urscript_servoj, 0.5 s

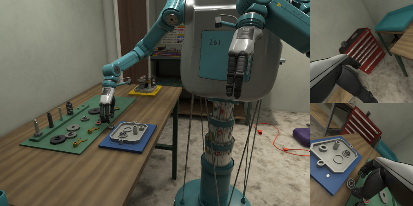R joints -37 42 24 108 63 -43 -23, 289 -463 53, 1 0 -100, 98 19 1, 41, tips 15 19 124, 24 75 125, 7 75 126. L joints 63 18 -54 115 31 -111 63, 468 66 315, 0 0 -100, -100 0 0, 96, tips 15 12 123, 21 -106 124, 4 -106 125. Torso joints 420. Base. Camera 1014 95 471, -85 -38 -37, -40 91 -2
servoj([-0.6505, 0.7358, 0.4248, 1.8773, 1.0920, -0.7532, -0.4064]) # right
rq_move(145) # right
set_thumb([0.015, 0.019, 0.124]) # right
set_index([0.024, 0.075, 0.125]) # right
set_middle([0.007, 0.075, 0.126]) # right
servoj([1.1022, 0.3219, -0.9485, 2.0035, 0.5494, -1.9376, 1.1011]) # left
rq_move(0) # left
set_thumb([0.015, 0.012, 0.123]) # left
set_index([0.021, -0.106, 0.124]) # left
set_middle([0.004, -0.106, 0.125]) # left
set_torso([0.420])
set_base([0.000, 0.000, 0.0000])

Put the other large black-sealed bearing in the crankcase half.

servoj([-0.5900, 0.7013, 0.3244, 1.7800, 1.0726, -0.6803, -0.4637]) # right
set_index([0.024, 0.074, 0.125]) # right
set_middle([0.007, 0.075, 0.125]) # right
